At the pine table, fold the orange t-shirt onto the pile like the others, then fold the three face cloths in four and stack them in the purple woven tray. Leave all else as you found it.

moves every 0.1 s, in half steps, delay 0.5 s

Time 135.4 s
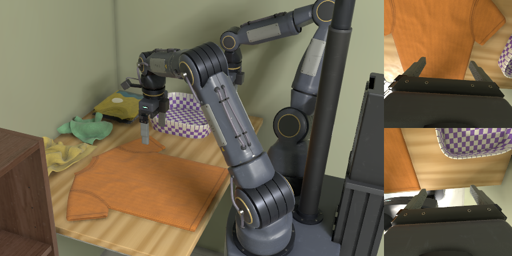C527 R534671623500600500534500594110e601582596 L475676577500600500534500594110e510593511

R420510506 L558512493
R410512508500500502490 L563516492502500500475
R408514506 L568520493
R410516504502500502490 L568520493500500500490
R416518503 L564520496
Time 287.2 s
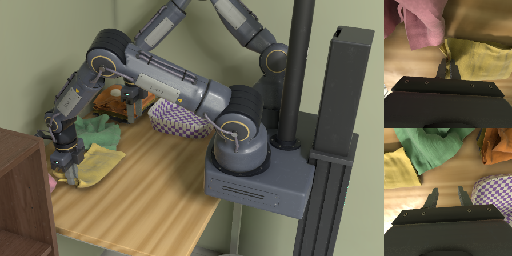C527 R454688624500600500534500594049e508573637 L415707555504599510533489594010e456590519

R511496509 L517472534498500502500
R513496510 L519474538496500502500
R513496510 L519478540
R513496510 L520484542498500500500
R513496510 L520488542498500500500
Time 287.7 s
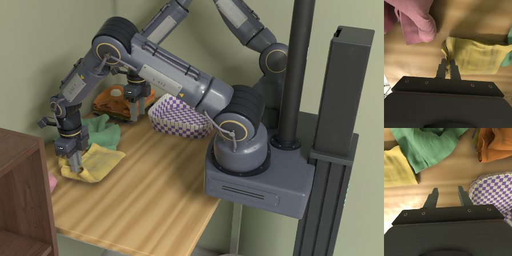C527 R457687627500600500534500594049e510572638 L418699560503600508534491594010e459584523

R513496510 L522494544496500501500
R513496510 L522498544
R513496510e510500515 L520502542498500502500
R511496509 L519506538498500502500
R511496509 L519512536
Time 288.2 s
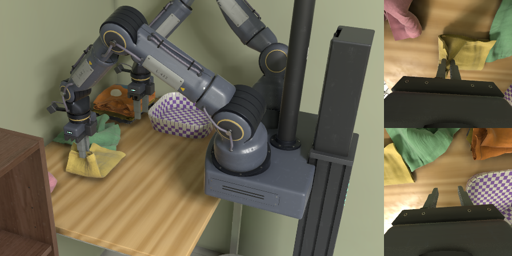C527 R459686629500600500534500594049e512570640 L421693570502600506533493594010e463579530

R513496508 L517514534498500502500
R513496508 L514516530496500502500
R511496509 L514518528
R509496509 L513520523498500500500
R509496509 L509520519498500500500
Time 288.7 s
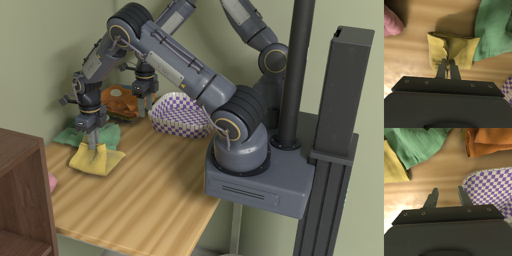C527 R463685632500600500534500594049e515569643 L427693582501600504533496594010e466580539

R511496507 L508520515
R509496505498500500500 L507518511498500502500
R509498505 L505516509
R506498503500500500500 L505514507
R504498501
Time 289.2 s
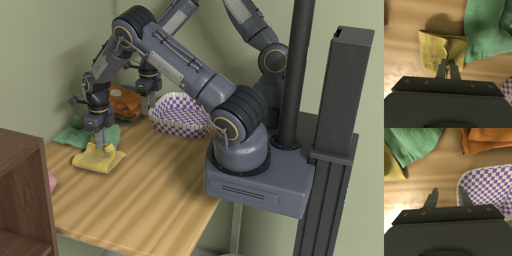C527 R465685635500600500534500594049e518568644 L431698591500600501533499594010e467584548

hold
hold
hold
hold
hold
